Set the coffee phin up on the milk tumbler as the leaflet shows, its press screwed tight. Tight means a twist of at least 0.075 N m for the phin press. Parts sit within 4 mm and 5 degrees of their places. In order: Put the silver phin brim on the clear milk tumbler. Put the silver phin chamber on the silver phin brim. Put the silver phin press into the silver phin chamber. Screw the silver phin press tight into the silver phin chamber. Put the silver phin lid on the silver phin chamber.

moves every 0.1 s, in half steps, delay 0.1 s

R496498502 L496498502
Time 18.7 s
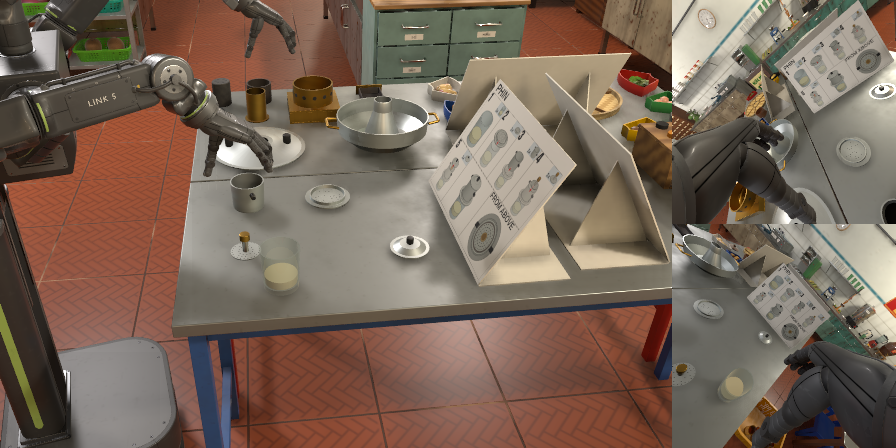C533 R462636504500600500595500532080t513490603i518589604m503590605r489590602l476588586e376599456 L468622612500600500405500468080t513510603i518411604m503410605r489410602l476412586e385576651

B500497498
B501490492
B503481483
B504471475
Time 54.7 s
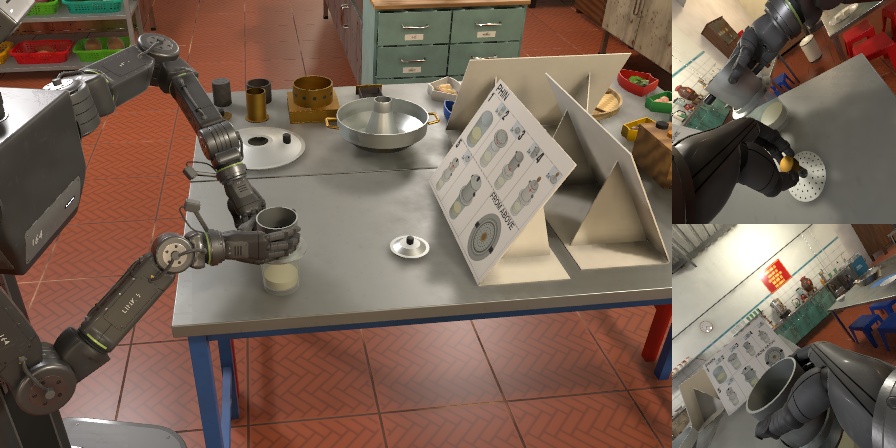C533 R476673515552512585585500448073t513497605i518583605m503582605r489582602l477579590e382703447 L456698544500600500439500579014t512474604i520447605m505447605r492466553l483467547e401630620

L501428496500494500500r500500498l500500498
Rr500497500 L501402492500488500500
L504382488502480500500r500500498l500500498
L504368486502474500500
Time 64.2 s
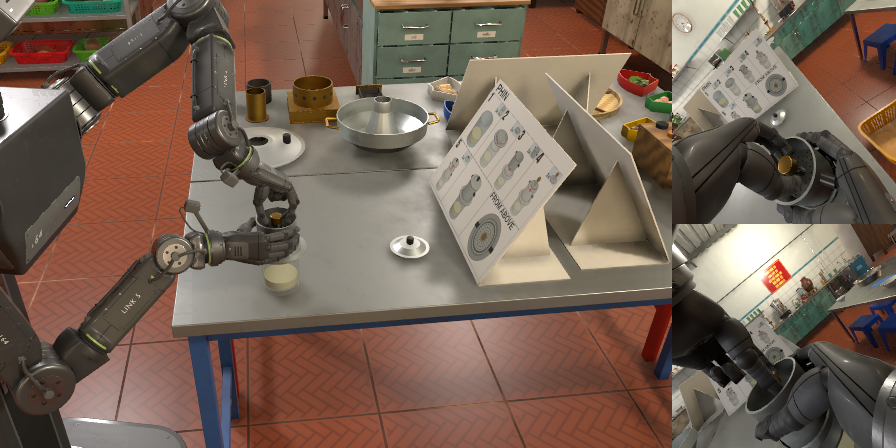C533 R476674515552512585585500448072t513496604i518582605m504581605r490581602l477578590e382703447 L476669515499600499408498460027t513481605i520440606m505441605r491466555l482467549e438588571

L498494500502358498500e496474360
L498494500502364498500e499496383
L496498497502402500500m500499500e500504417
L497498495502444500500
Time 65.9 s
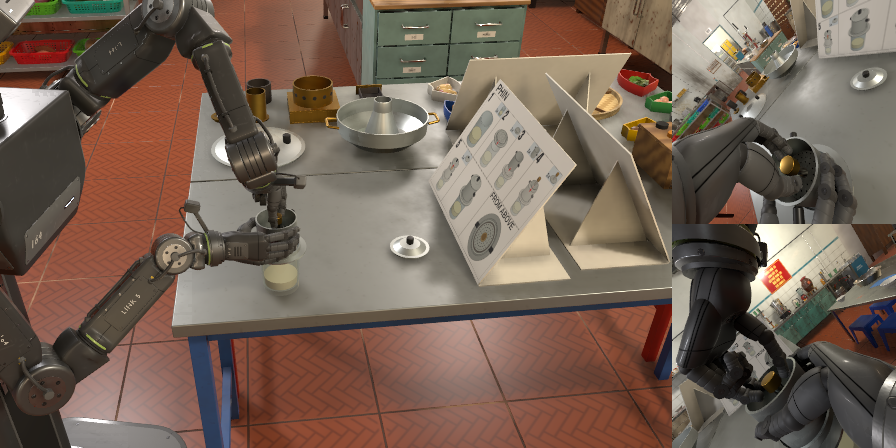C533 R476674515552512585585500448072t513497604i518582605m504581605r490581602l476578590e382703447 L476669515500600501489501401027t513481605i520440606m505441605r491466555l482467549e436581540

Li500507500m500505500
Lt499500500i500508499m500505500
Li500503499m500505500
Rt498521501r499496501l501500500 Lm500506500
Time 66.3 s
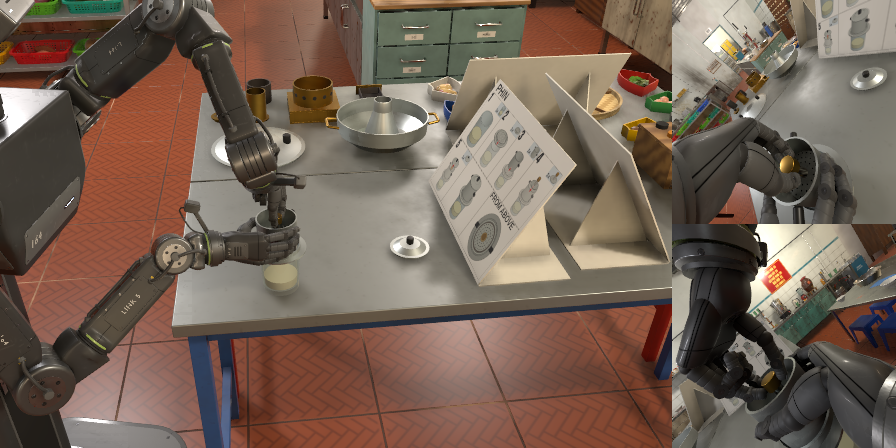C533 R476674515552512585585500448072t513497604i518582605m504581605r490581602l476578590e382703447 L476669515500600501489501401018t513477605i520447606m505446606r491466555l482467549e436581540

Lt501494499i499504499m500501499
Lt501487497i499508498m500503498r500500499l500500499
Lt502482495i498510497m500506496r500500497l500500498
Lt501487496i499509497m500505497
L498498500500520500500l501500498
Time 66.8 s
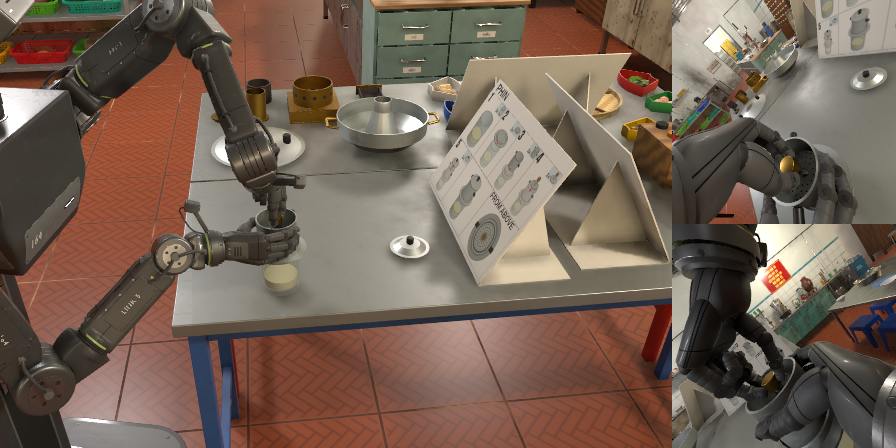C533 R476674515552512585585500448072t513496604i518582605m504581605r489581602l477579590e382703447 L476669515500600501489501401015t512476605i520448606m505448605r491466553l482467548e436581540

L498498500500562500500r500500498l501499498
L498498502500602500500r500500498e484478554
Rt497521501r500497500 L498498500500628500500t502487496r500500498l500500498
L496498499500636502500t502485496i498509497m500506498r500500498l500500498e492498612
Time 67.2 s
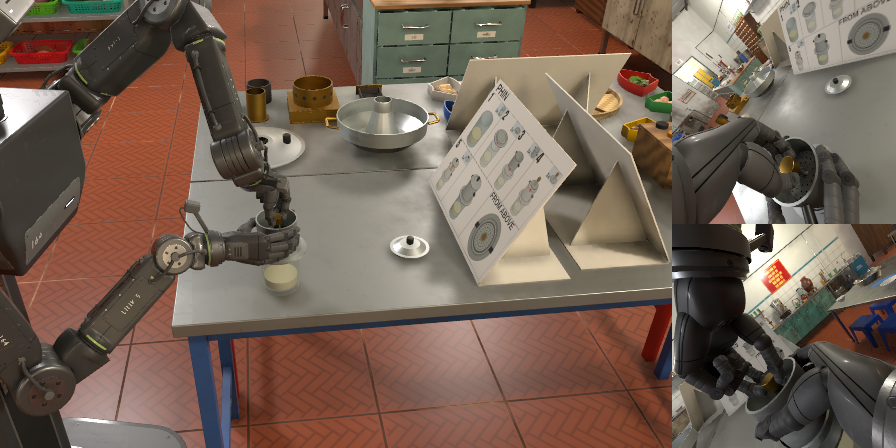C533 R476674515552512585585500448072t513497604i518582605m504581605r489581602l477579590e382703447 L476669516500600501454501411015t512476604i521449606m505448605r492466551l482466546e435579543

L496498497500638502500t503483495r500500498e506534650
L496500497500640502500t503482495i497510497m499507498r500499498l500499498e515576686
L496498499498640500500m499507497r500499498e507610699
L498498500496638499500t502484495i497512496e492632691
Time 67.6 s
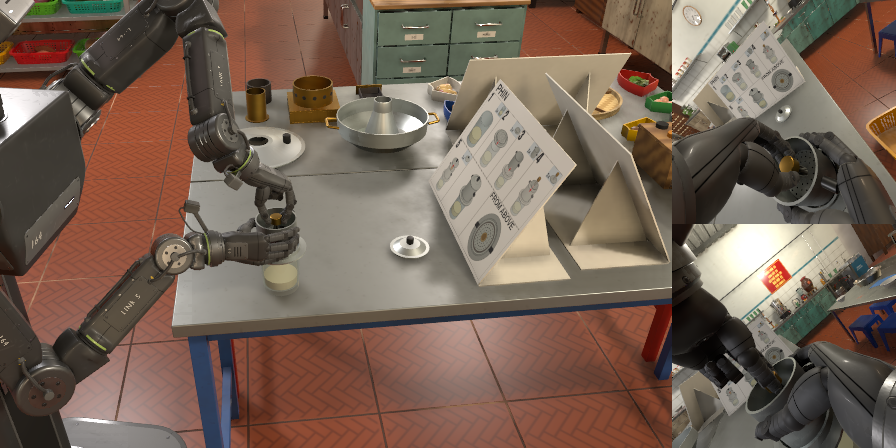C533 R476674515552512585585500448072t513497604i518582605m504581605r489581602l477579590e382703447 L476669515499600501404499471014t513475604i520448606m505448605r492465549l482466544e435582565

L498498502498638500500e475622658
L500500502498636500500
L498500502498636500500e468574584
L498498502496634499500
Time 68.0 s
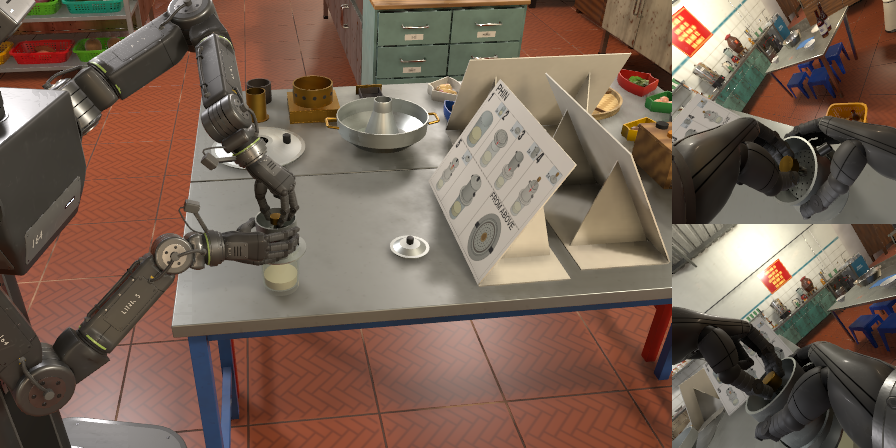C533 R476674515552512585585500448072t513496604i517581605m504581605r489581602l477579590e382703447 L476669515499600502412498548014t512475604i520447606m505448605r492465548l482465543e432600592

L500498500496630499500e497574536
L502498500496628499500
L500498500496630501500
L498498498495636503500
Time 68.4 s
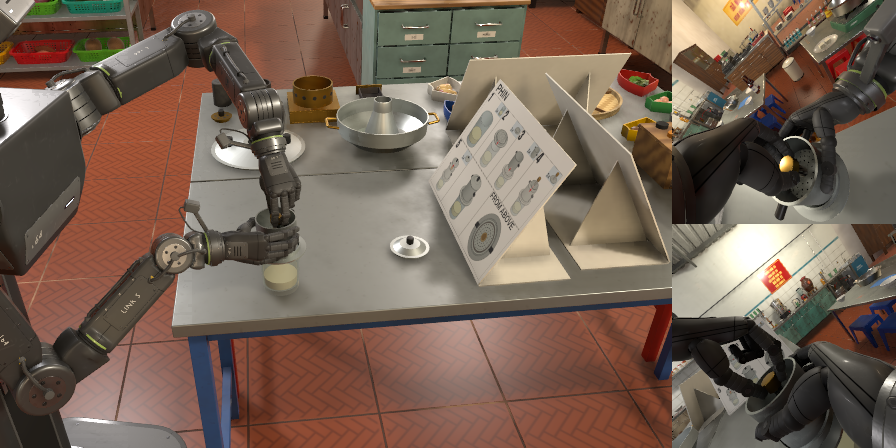C533 R476674515552512585585500448072t513496604i518581605m504581605r489581602l477579590e382703447 L476669516501600503468497595014t513475605i520447606m505448605r492465548l482465543e431611599

L498498498495640503500e558536438
L496498497495638503500
L496498497497624504500e557502415
L495500495499610504500e546452404
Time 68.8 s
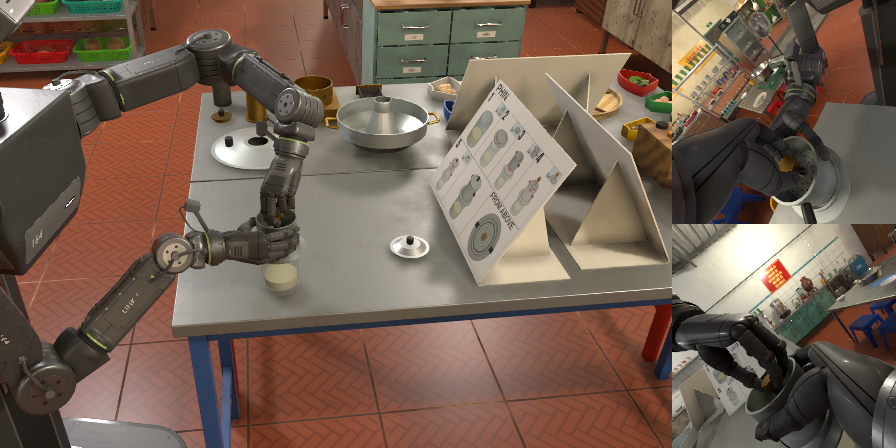C533 R476674515552512585585500448072t513496604i518581605m504581605r489581602l477578590e382703448 L476669516501600501544499590014t513475605i520447606m505448605r492465548l482465543e439619592

L495498495499592504500e532400391
L498496498500562502500e517406412
Lt501482494i499510496m500505498r500499499
hold
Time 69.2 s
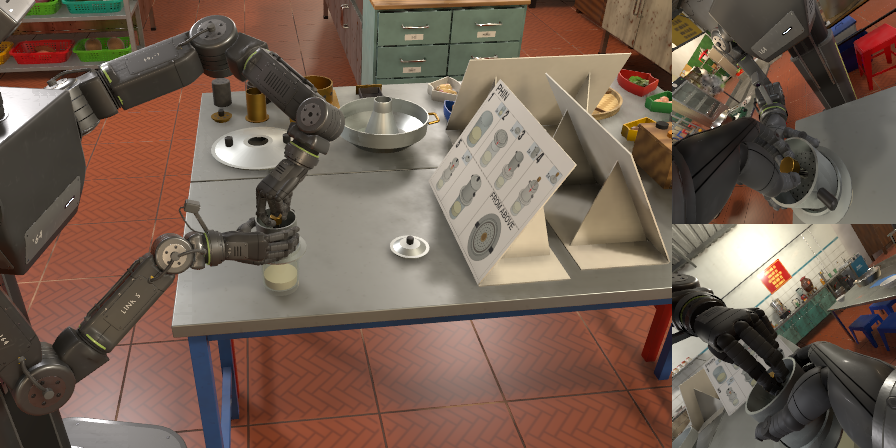C533 R476674515552512585585500448072t513496604i518581605m504581605r489581602l477578590e381703447 L476669515499600500581501558014t513476605i519449606m505449605r492465548l482465543e445608576

Lt501487497i499508498m500503499
hold
hold
Li499509497
hold
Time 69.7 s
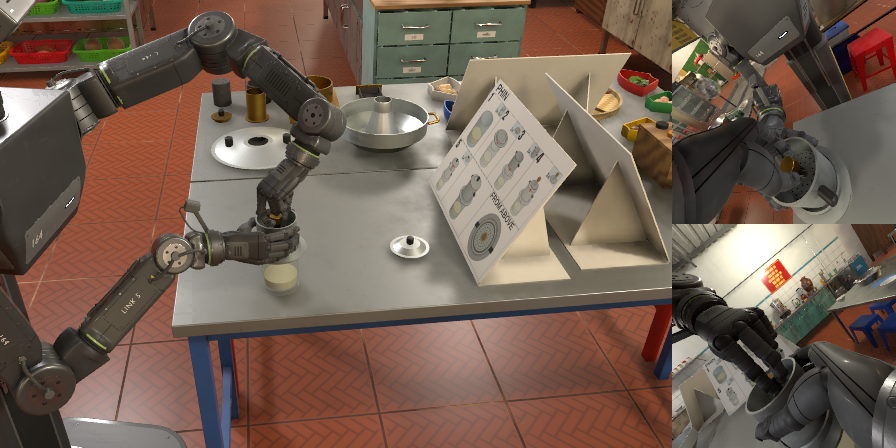C533 R476674515552512585585500448072t513496604i518581605m504581605r489581602l477578590e382703448 L476669516500600500583500556015t512476605i520448606m505448605r492464547l482465543e445605574

hold
hold
L496496497500496498500t501491498i498506498m500503499
L496496497500486498500t500497500i499502500m500501500
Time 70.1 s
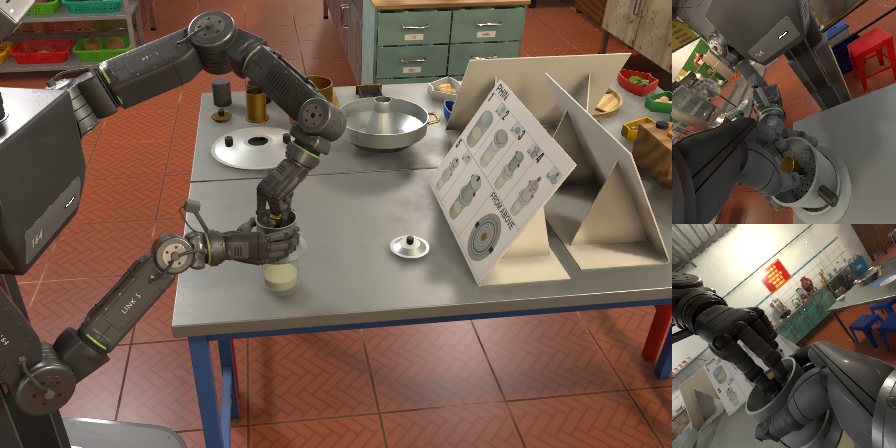C533 R476674515552512585585500448072t513496604i518581605m504581605r489581602l477578590e382703448 L476669515500600500583500556015t512476605i521449606m505448605r492464547l482465543e445605574

L498498498502450500500t500501500i500499500m500499500e483514546
L498498500500410500500t500501500i500498500m500498500e470532584
L498500500500380500500t501502500i500498500m500498500e454538606
L498498502498366498500t501502500i500497500m500497500
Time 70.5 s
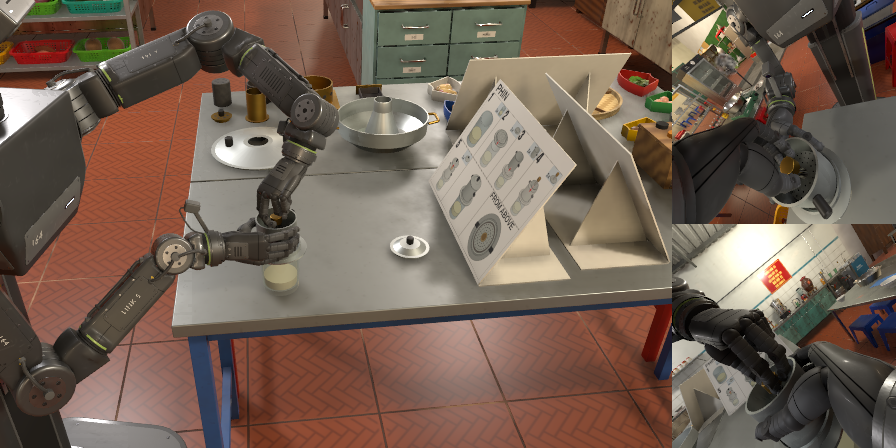C533 R476674515552512585585500448072t513496604i518581605m504581605r489581602l477578590e382703447 L476669515500600501561499579019t512478605i521447606m505446606r492464547l482465543e443607580

L498496500498362498500t501505499i500493499m500494499r500500501l500500501e442496582
L498496498498364498500t500503499r500501503l500501503
L497496495496372497500i499496500m500497500e453454534
L497496495496382497500t500499500i499499500r500501505l500502504
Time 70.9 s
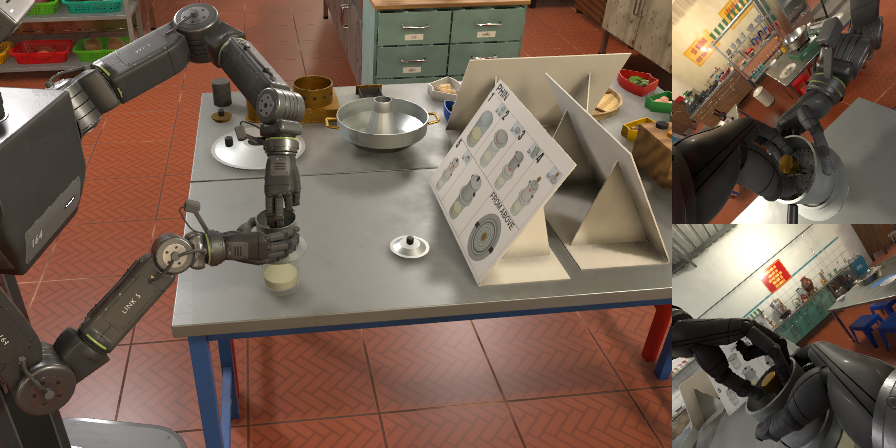C533 R476674515552512585585500448072t513496604i518581605m504581605r489581602l477578590e382703447 L476669516500600503487497599028t512482604i521441605m505441605r492465549l482466545e434607594

Rt499521501m499494500r501496501 L495496495496390497500t500499500l500500503e475436492
L495496495498392500500m501499500r500500503e494468489
L497496495498390498500r500500502l501500501e513512494
Rr500497500 L500496498499382496500l500500501e529526482
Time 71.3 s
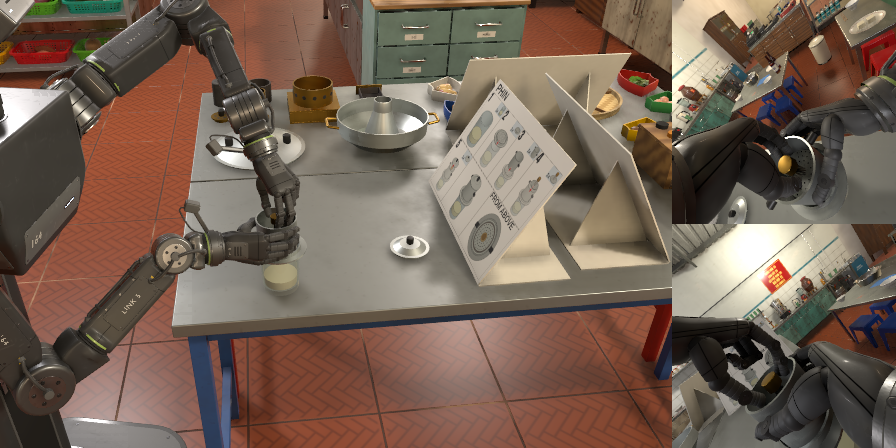C533 R476674515552512585585500448072t513496604i518581605m503581605r490581602l477578590e382703447 L475669516498600502430497572027t513481604i520440606m505441605r492465553l482466548e429598595

L504496499499372496500r500500502l500500501
L503496496499364496500l500500501e549478416
L501498494501362496500e546442379
L499498496503360496500r500501501l501501501e529410345
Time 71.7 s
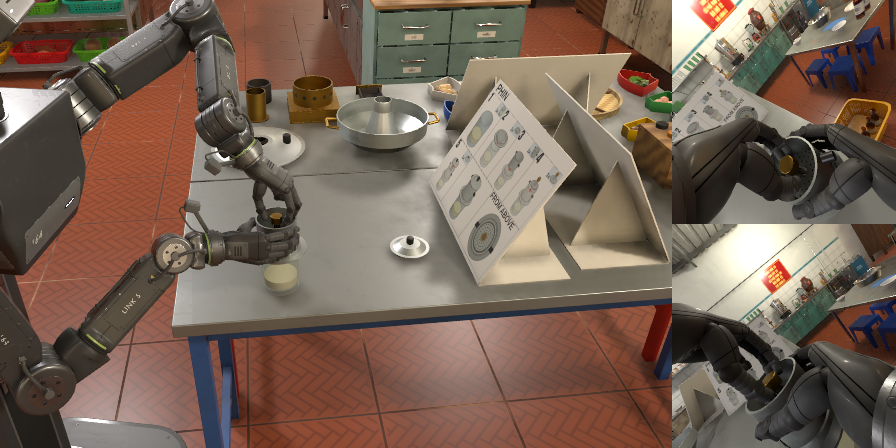C533 R476674515552512585585500448072t513496604i518581605m503581605r490581602l477578590e382703447 L476669516498600500400498508028t513481604i520440606m506440605r492466555l482467549e434599589

L498498498505360497500e508396321
L498496502505360497500e489402312
L498494502505360497500m499500500e487434328
L498494502504360499500e496474362
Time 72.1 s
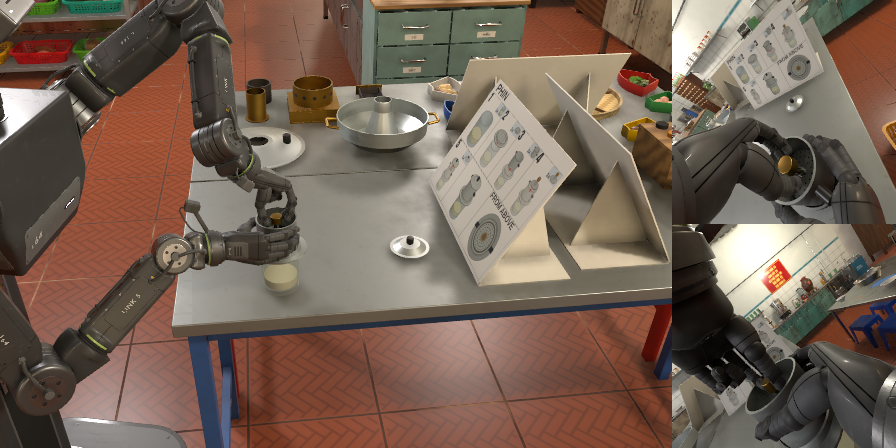C533 R476674515552512585585500448072t513496604i518581605m503581605r490581602l477578590e382703447 L476669515499600499424499435027t513481604i520440606m506441605r492466556l482467550e437584563

L498496500502364498500e499496381
L496498497502400500500e498502415
L497498495500444500500
hold
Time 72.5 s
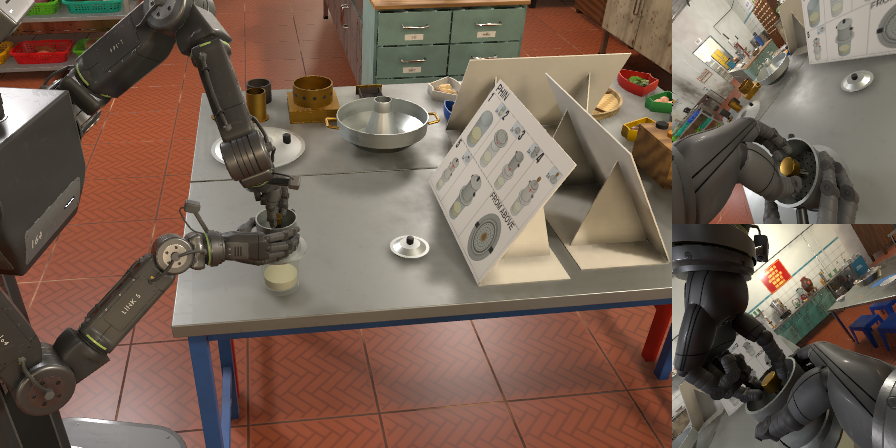C533 R476674515552512585585500448072t513496604i518581605m503581605r490581602l477578590e382703447 L476668516500600500484500401027t513481604i520440606m505441605r492466556l482467550e436581542

hold
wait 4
L498500502
hold
hold
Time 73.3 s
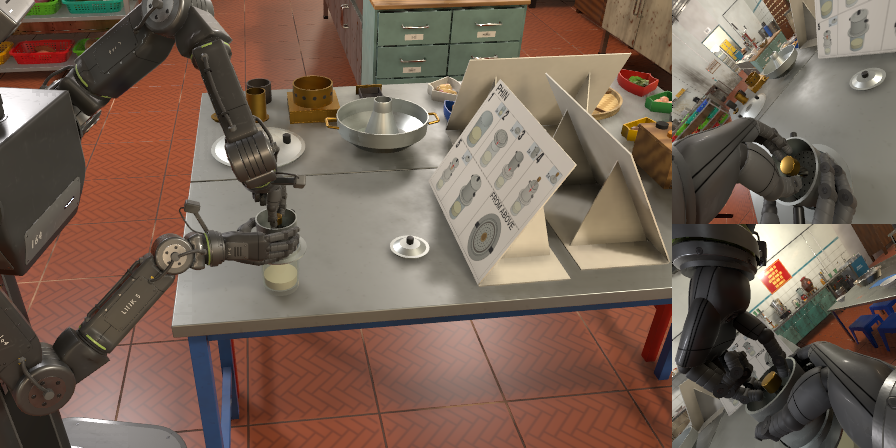C533 R476674515552512585585500448072t513496604i518581605m503581605r490581602l477578590e382703447 L476668515500600500489500401027t513481604i520440606m505441605r492466556l482467550e436581540

L498500500
Rt497521501
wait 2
Lt500495500i500506500m500504500
hold
Li500506500m500504500
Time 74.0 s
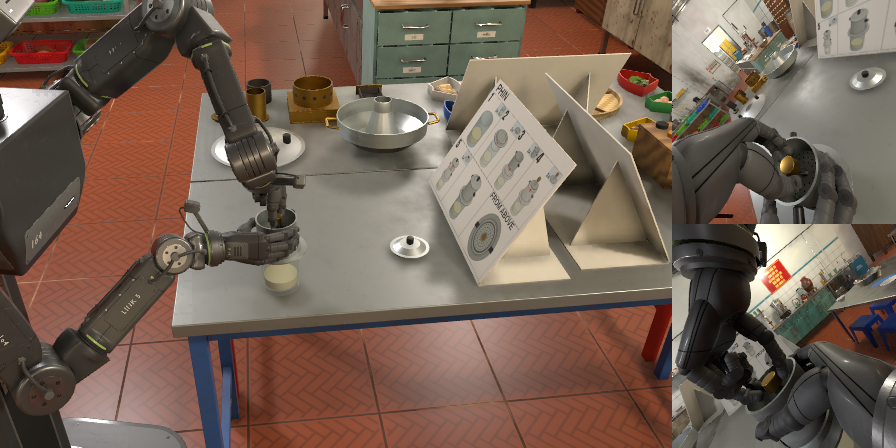C533 R476674515552512585585500448072t513496604i518581605m503581605r490581602l477578590e382703447 L476669515500600500489500401023t513479604i520443606m505442605r492466556l482467550e436581540

Lt500496500i500506500m500504500
Lt500501500m500504500
Li500501499m500504500
Lm500505500
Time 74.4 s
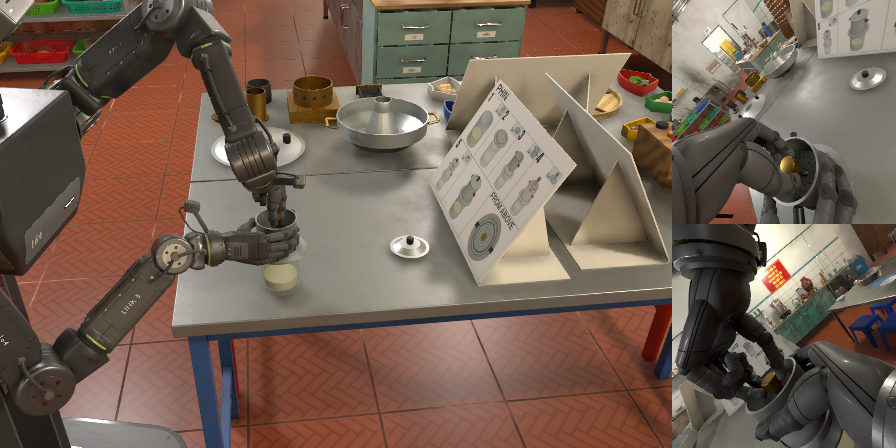C533 R476674515552512585585500448072t513496604i518581605m503581605r490581602l477578590e382703447 L476669515500600500489500401018t513477605i520447606m505447605r492466556l482467550e436581540

Lt500497500i500504499m501500500
Lt501491498i499508499m500503499r500500498l500500499
Lt501486496i499509498m500505497l500500498
L498500500500520500500r500500497
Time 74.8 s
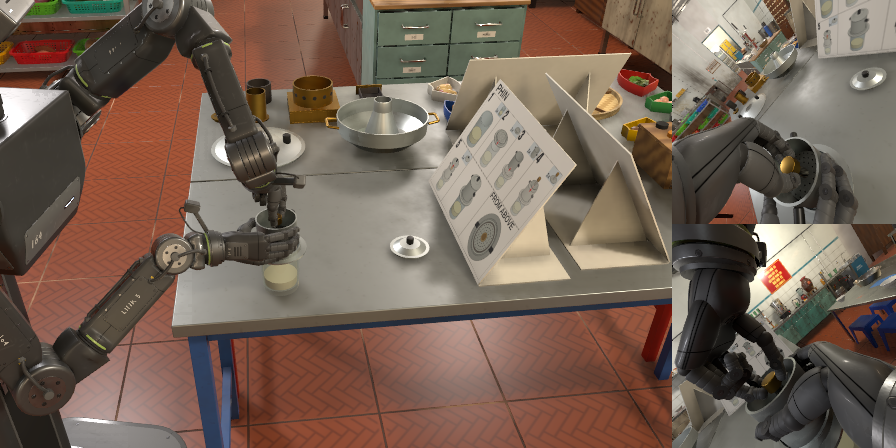C533 R476674515552512585585500448072t513496604i518581605m503581605r490581602l477578590e382703447 L476669516500600500489500401016t513477605i521448606m505448605r492466555l482467550e436581540

L500500500500562500500t501488497i498509497m500506497l501500498
L498500500500602500500m500505498r500500498l501500498e486478553
L498498500500626500500t501487497i498509497r500500498e485480579
L496498499500636502500t502485496i498510497m500506498r500500498l500500498e492498610
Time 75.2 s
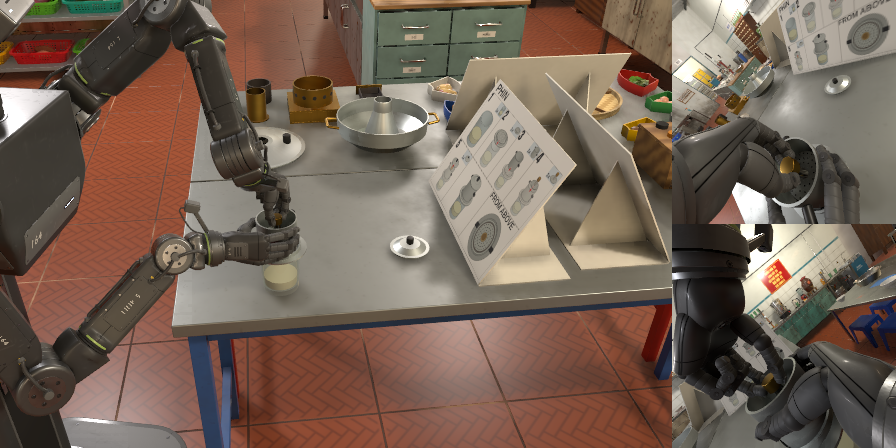C533 R476674515552512585585500448072t513496604i517581605m503581605r490581602l477578590e382703447 L476669516500600500454500411015t512476604i520449606m505449605r492467552l483467547e435579544

L496500499500638502500t502483495r500500498l500500498e504534650
L496500497500640500500i498511496m500507497r500500498e512576682
L496500499498638500500r500500498l500499498e508614697
L498500500498638500500i498512496r500499498e495636689
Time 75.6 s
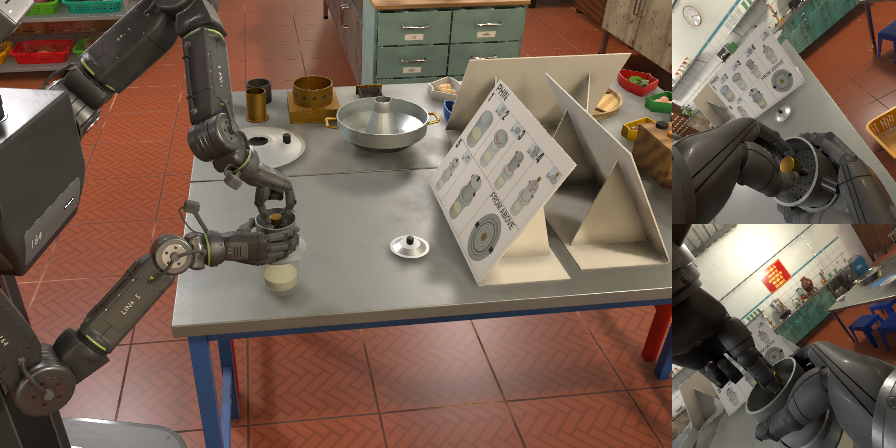C533 R476674515552512585585500448072t513496604i517581605m503581605r490581602l477578590e382703447 L476669515499600501404499471014t512475604i521448606m505448605r492467550l483467545e435582565

L498498502498638500500
L497498504498638500500e465592618
L498500502498636500500e467572586
L498500502496632499500t504484495m499509496r499499499l500499499
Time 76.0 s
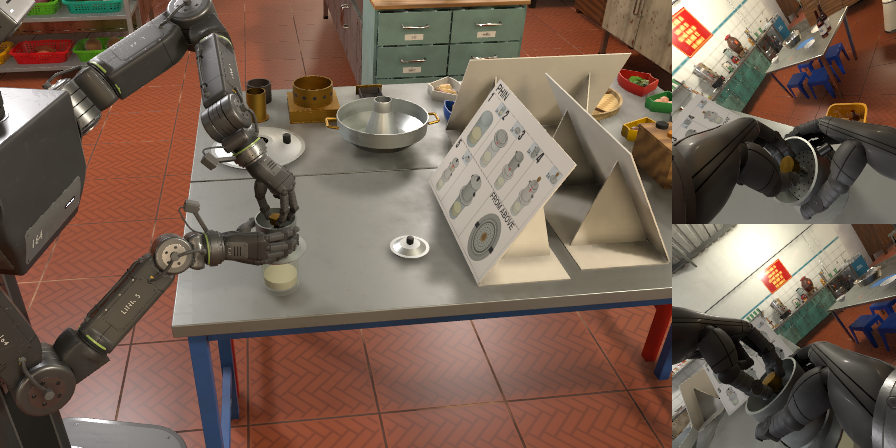C533 R475674515552512585585500448072t512496604i517581605m503581605r490581602l477578590e382703447 L475669515499600502413498549014t512475604i521449606m506448605r492466548l482466544e432600592

L500498500496630499500e497570534
L502498500496628499500
L500498500496632501500
L498498500495636503500
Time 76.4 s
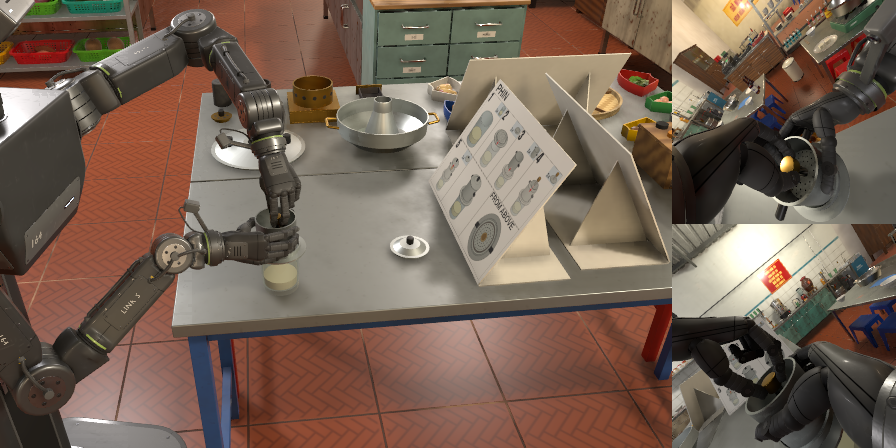C533 R476674515552512585585500448072t512496604i517581605m503581605r490581602l477578590e382703447 L476669516501600503469498595014t513475604i521449606m505448605r491465548l482465543e431611599

L496498497495638503500t501484495i497513495m500507497r500499499e557542440
L496498497497636504500
L496498497497624504500e557502415
L495500495499610504500e549454402
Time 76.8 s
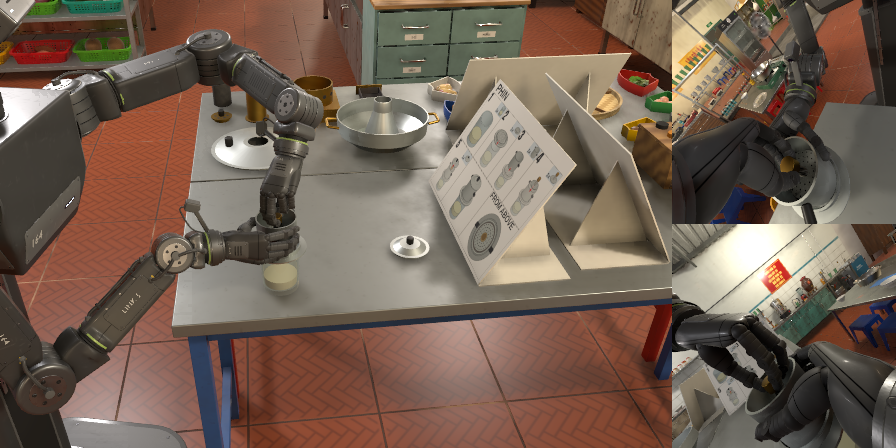C533 R476674515552512585585500448072t513496604i517581605m503581605r490581602l477578590e382703448 L476669516501600501544498590014t513475604i521449606m505448605r491464547l482465543e439619592

L497498495499594504500e532400389
L498496498500562502500e517404410
hold
Rt498521501m501495500
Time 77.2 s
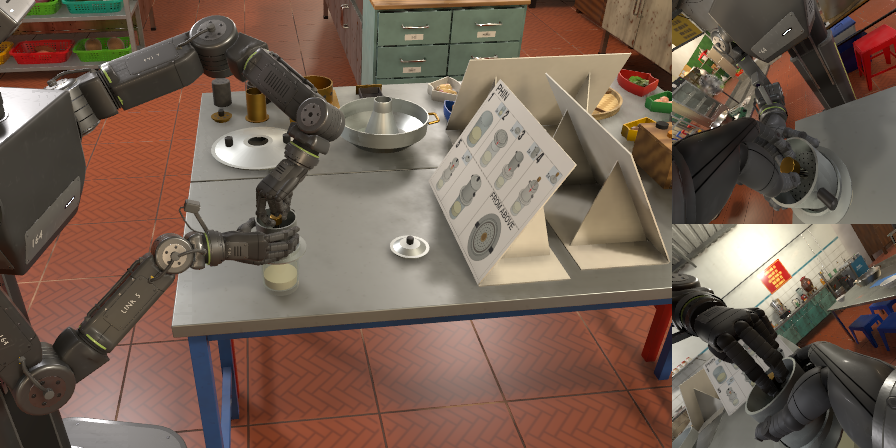C533 R476674515552512585585500448072t512496604i517581605m503581605r490581602l477578590e381703447 L476669515499600500582501558014t512476605i521450605m505449605r492464547l482465543e445608576

R498502500500500500500
hold
L498498500
Lt503483495i497511496m500505498
L498498500500498498500t501492498i498505498m500503499
L498498500500494498500t500501500i501500500m500499500
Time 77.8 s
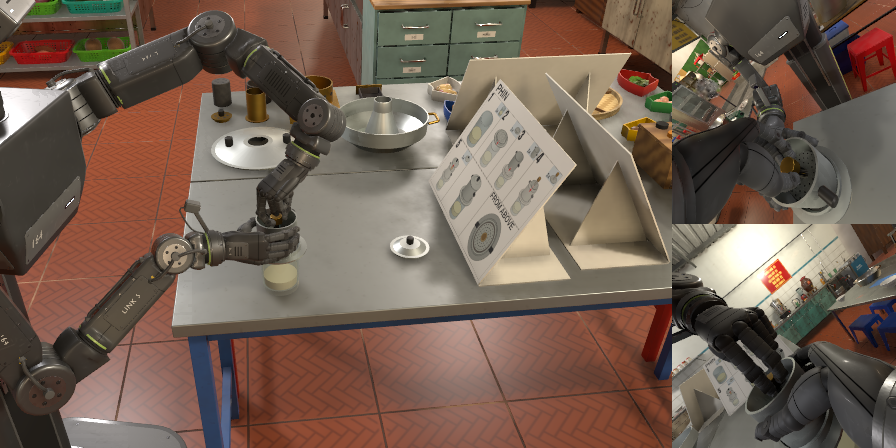C533 R476674515552512585585500448072t513496604i518581605m504581605r490581602l477578590e381703448 L476669516500600500583500556014t512476605i521450606m505449605r492464547l482465543e445605574

L498498500500466500500i500499500e491512531
L498498500502424500500t500502500i500499500m500499500e477530571
L498500500500390500500t500502500i500498500m500498500e461542601
L498498500500370498500t500503500i500497500m500497500
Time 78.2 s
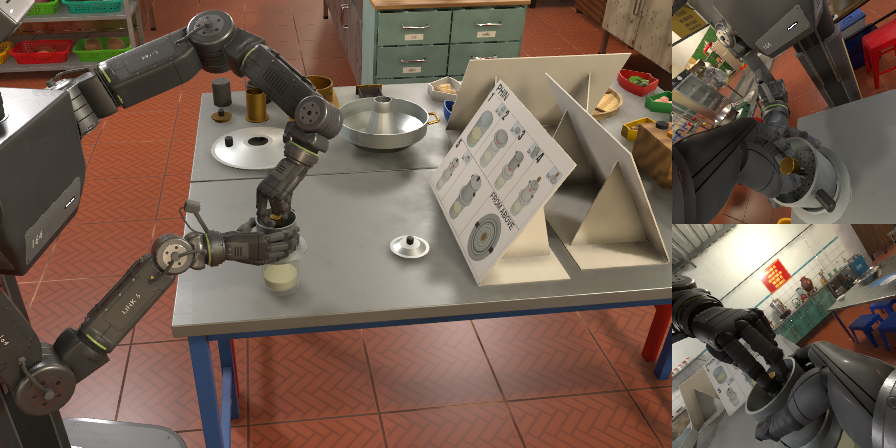C533 R476674515552512585585500448072t513496604i518581605m504581605r490581602l477578590e381703447 L476669515500600501572499569018t512478605i521448606m505447605r492464547l482465543e443606578

L498498500498364498500t500504500i500493499m500494499r500502502l500502502e440502590
L498496498498362498500t500502500i499494499m500494499r500502505l500501504e441480570
L497496495496368497500i499496500m500496500r500501504e448468549
L497494495494380497500i499499500m500499500r500500503l500500502
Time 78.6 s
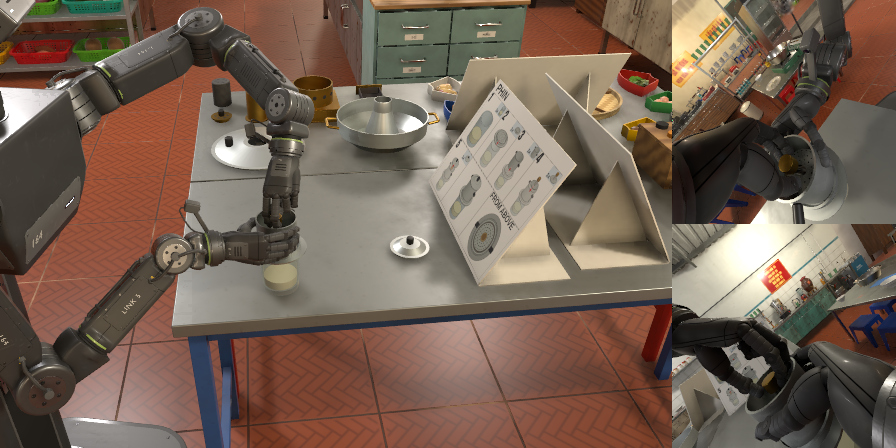C533 R476674515552512585585500448072t513496604i518581605m504581605r490581602l477578590e381703447 L476669516500600503505497600027t512481605i521442605m505441605r492466549l482467544e435608593

L495494495494388497500m500500501r500500502l500500501e470434498
L495496495496394499500l500500501e485454490
L495498495498392500500r500500502e503494492
L499498496498386498500l500500501e524526489
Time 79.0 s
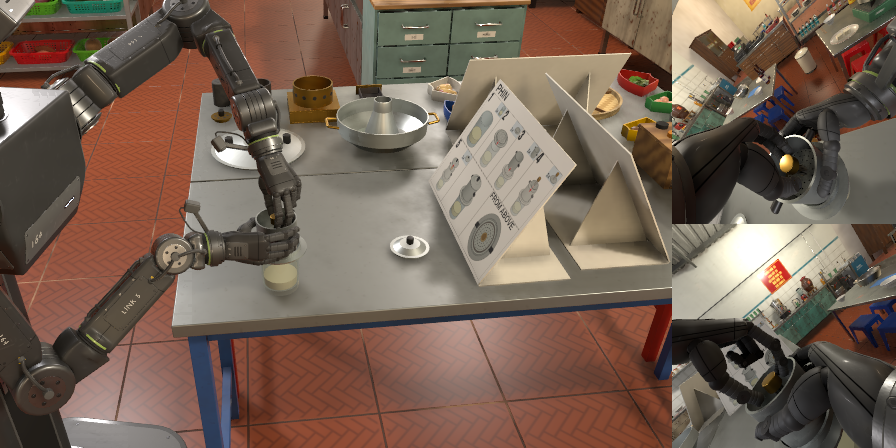C533 R476674515552512585585500448072t513496604i518581605m504581605r490581602l477579590e381703447 L476669516499600502442498581028t512481605i520441605m505441605r492466552l482467547e429599595

L503496496499376496500r500500502l500500501
L503494496499368496500r500500502l500500501e546488432
L501496496501364496500l501500501e547458398
L499498496503362496500l501500501e538424362
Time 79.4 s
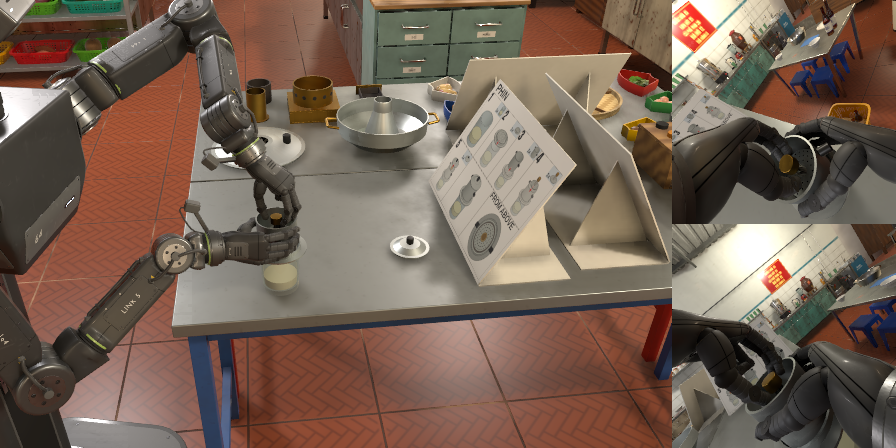C533 R476674515552512585585500448072t513496604i518581605m504581605r490581602l477579590e381703447 L476669516498600500404498527028t512481605i520441605m505441605r492466555l481467548e433601591

L498498498503362496500e520400333
L498498500504360499500l500500501e499394314
L498496502504360499500e486414316
L500494502504360499500e494458348
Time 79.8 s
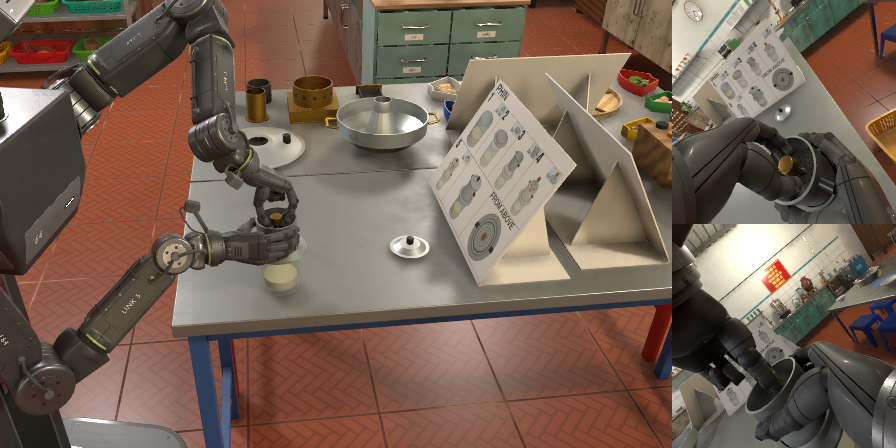C533 R476674515552512585585500448072t513496604i518581605m504581605r490581602l477579590e381703447 L476669515499600499413499451027t512481605i520441605m505441605r492466555l482467549e438587567

L498494500504360499500e498486372
L498498498502386498500m500498500e498500401
L497498495502428500500
Lm500498500
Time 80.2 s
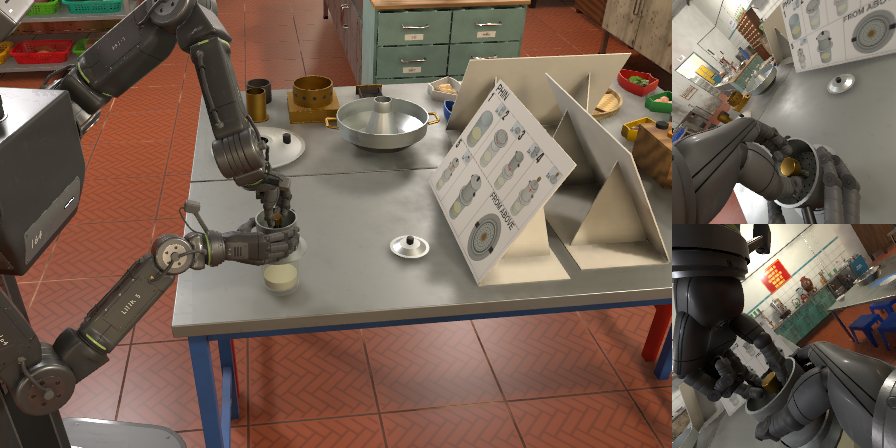C533 R476674515552512585585500448072t513496604i518581605m504581605r490581602l477579590e381703447 L476669516500600500472500404027t512481605i520441605m505442605r492466555l482467550e437581545

L496498499500490500500
Rt499521501i500489501m499494500r499496501 Lm500500501
Lm500501500
Lt501496500i500502500m500503500
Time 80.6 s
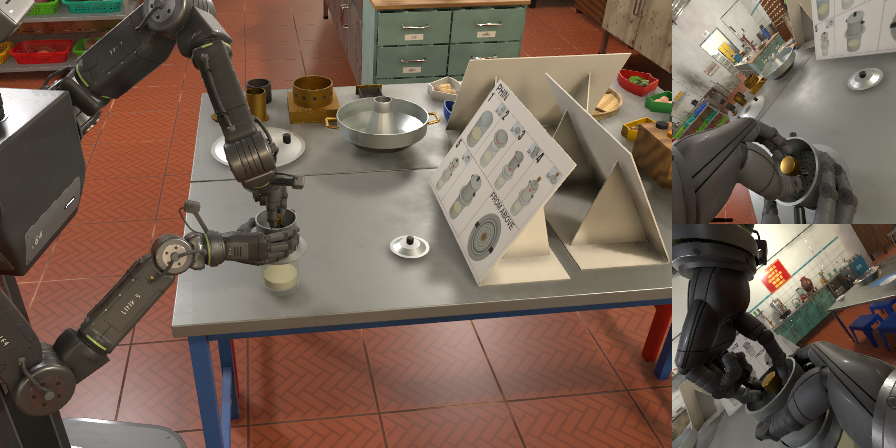C533 R476674515552512585585500448072t513496604i518581605m504581605r490581602l477579590e382703447 L476669515500600500486500401028t512481605i520441605m505440605r492466555l482467550e437581541

Lt501494500i500505500m500506500
Rr500497500
Lt500495500i500505500m500505500
Lt500501500i500505500m500506500
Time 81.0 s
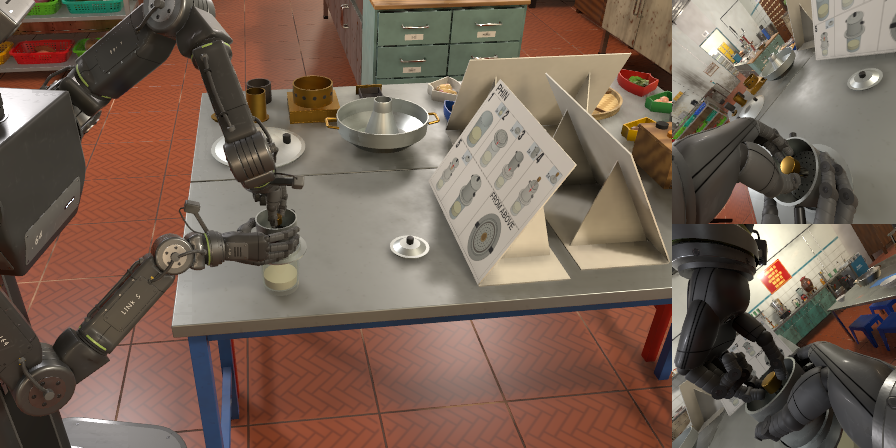C533 R476674515552512585585500448072t513496604i518581605m503581605r489581602l477579590e382703447 L476669515500600500486500401019t513477605i520445605m505445606r492466555l482467550e437581541

Li500505500m500506500
Lt500494499i499501500m500502499
Lt501486496i499503498m500503497r500500498l500500499
Lt502480494i499505498m499506496l500500498
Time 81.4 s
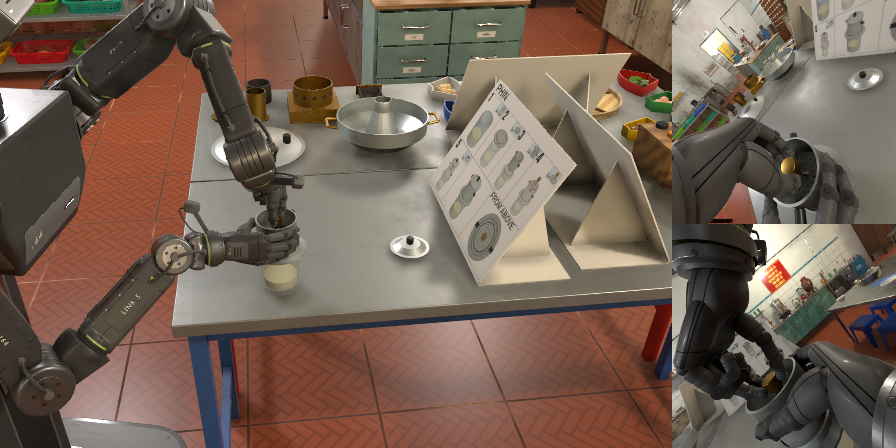C533 R476674515552512585585500448072t513496604i518581605m503581605r489581602l477579590e382703447 L476668516500600500486500401017t513477605i520447606m505448606r492466555l482467550e436581541

Li499507497r500500497l501500498
L498498500500508500500m500508497l501500498
L500500502500544500500i498508498m500508497r500500498l501499498
L500500502500586500500t501483495r500500498l500500498e481474532
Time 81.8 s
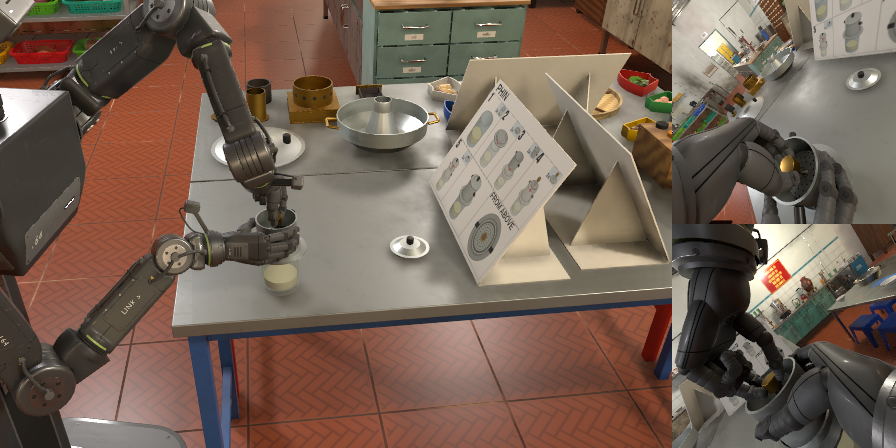C533 R476674515552512585585500448072t513496604i518581605m503581605r489581602l477579590e382703447 L476669515500600500483500401014t513475604i520447605m505448605r492466552l482467547e436581541

L498498502500618500500r500500498l500500498e484478568
L498498502500632500500
Rt498520501i499489502m500494500r501496500 L496500499500636502500m500506497r500500498l500500498e497514629
L496500499500638502500e508552665
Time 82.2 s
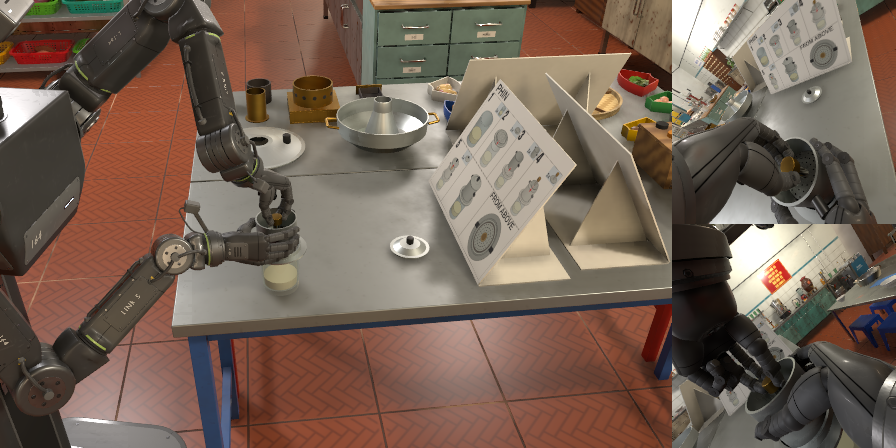C533 R476674515552512585585500448072t513496604i518581605m503581605r489581602l477579590e382703447 L476669516500600500428500431015t513476605i519448605m505449605r492466550l482466545e434577550

L496500497500638500500e512596692
L498500500498638500500i499508497m500507497r500499498l500499499e502628694
L498500502498638498500e485638676
L500498502498636498500
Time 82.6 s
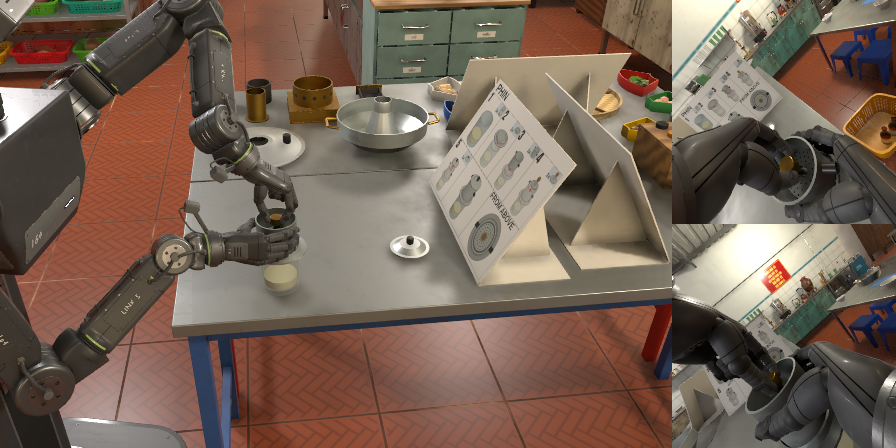C533 R476674515552512585585500448072t513496604i518582606m503581605r490581602l477579590e381703447 L476669515498600501400498503014t512474605i520447605m505447605r492466548l482466543e435589578

L500500502498636500500e466578598
L500500500498634500500e474566567
L500498500496632499500t502485495m500509497r500499499
L500498500494630499500
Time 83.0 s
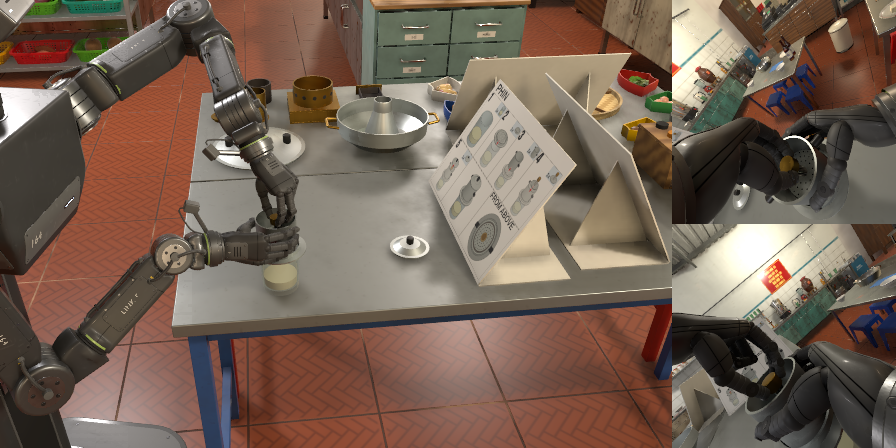C533 R475674515552512585585500448072t513496604i518581606m503581605r490581602l477578590e381703447 L475669516499600503431497572014t512474604i520447605m505447605r492465548l482465543e430604597

L500498500496632501500
L500498498496636501500
L499498496496638501500
L499498496495638503500
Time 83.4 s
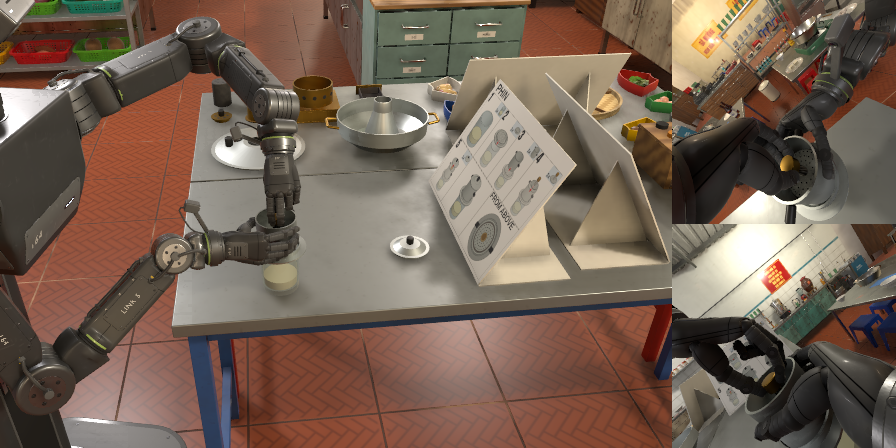C533 R476674515552512585585500448072t513496604i518581606m503581605r490580602l477578590e381703447 L476669516500600503499497600014t513474605i520446605m505447605r492465547l482465543e433614597

L497498495495628503500e558524422
L495500495497616504500e549480414
L495500495497602504500e537420398
R498500498 L496498497500570502500e521410414
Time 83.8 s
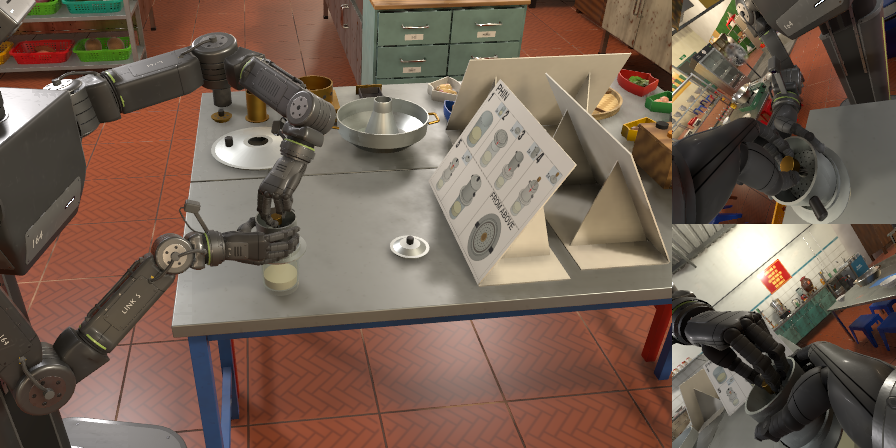C533 R476674515552512585585500448072t513496604i518581606m503581605r490580602l477578590e381703448 L476669516500600500565500576014t513475605i520447605m505448605r492465547l482465543e442619586

Lt500483494i499507498m500506497r499499500
hold
hold
hold
